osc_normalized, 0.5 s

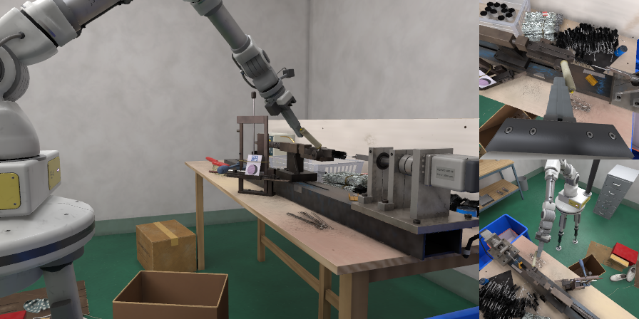R 713 222 987, 63 17 -75, 25 -97 -1, 0. Camera 233 -695 1023, 31 95 -11, 95 -31 -1

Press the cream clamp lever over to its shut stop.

[-0.312, -0.026, 0.369, 0.005, -0.001, 0.005, -0.02]
